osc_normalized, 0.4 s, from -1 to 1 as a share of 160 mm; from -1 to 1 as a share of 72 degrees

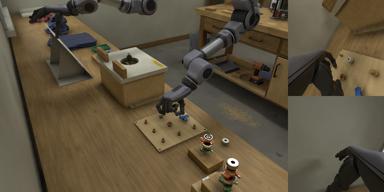R 680 -173 1189, 58 -12 -80, 66 -50 56, 96, tips 15 -12 123, 26 105 124, 5 106 125, -16 106 122, -40 102 103. L 345 310 893, 22 24 -95, -92 36 -13, 23, tips 16 -20 109, 23 -72 109, 5 -43 75, -11 -40 66, -27 -38 60. Base. Camera 795 921 1463, -40 -75 -53, -87 49 -3

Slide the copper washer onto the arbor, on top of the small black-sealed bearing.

[0.000, 0.000, 0.000, 0.000, 0.000, 0.000, -1.00, 0.000, 0.000, 0.000, 0.000, 0.000, 0.000, 0.000, 0.000, 0.000, 0.000, 0.000, 0.000, 0.000, 0.000, 0.000, 0.047, 0.047, -0.168, -0.163, 0.160, -0.001, 0.66, 0.002, -0.034, -0.002, -0.001, 0.029, -0.006, 0.000, 0.000, -0.019, 0.001, -0.006, -0.013, 0.000, 0.000, -0.013, 0.000, 0.000, 0.000]
